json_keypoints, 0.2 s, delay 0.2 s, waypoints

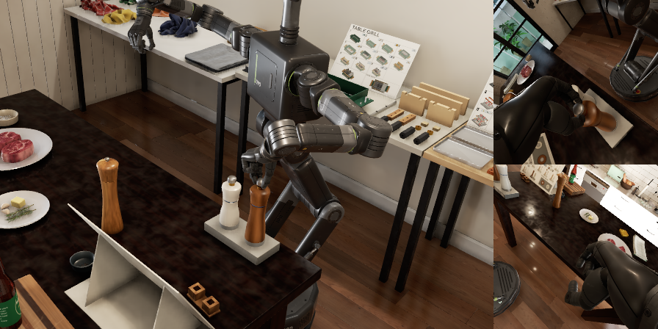R 372 -399 302, -16 19 -97, 76 64 0, 15, tips 17 26 107, 18 68 107, 6 44 74, -10 40 66, -21 39 60. L 318 475 240, 0 -1 -100, -5 100 -1, 16, tips 16 -32 124, 24 -65 125, 6 -62 124, -10 -43 56, -22 -41 51. Base. Camera 941 1566 1056, -40 -76 -52, -90 43 7
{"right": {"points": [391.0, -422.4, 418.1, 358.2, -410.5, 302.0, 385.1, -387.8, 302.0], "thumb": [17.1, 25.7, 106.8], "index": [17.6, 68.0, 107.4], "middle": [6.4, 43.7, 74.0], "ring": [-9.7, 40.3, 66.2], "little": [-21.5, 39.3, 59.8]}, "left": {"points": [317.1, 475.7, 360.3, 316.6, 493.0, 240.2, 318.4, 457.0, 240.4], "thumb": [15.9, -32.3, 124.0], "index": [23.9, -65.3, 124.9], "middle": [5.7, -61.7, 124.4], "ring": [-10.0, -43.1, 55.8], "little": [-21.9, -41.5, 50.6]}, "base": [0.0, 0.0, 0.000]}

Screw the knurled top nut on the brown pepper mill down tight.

{"right": {"points": [391.7, -422.4, 417.9, 358.8, -410.4, 301.8, 385.8, -387.6, 301.9], "thumb": [17.2, 25.7, 106.9], "index": [17.6, 68.1, 107.4], "middle": [6.4, 43.8, 73.8], "ring": [-9.6, 40.3, 66.3], "little": [-21.2, 39.4, 59.4]}, "left": {"points": [316.5, 475.2, 360.5, 315.9, 489.5, 240.4, 317.4, 459.9, 240.5], "thumb": [15.8, -34.4, 124.0], "index": [23.9, -64.3, 124.9], "middle": [5.7, -60.6, 124.4], "ring": [-10.2, -43.4, 55.7], "little": [-21.1, -40.6, 51.1]}, "base": [-0.2, -0.1, 0.000]}
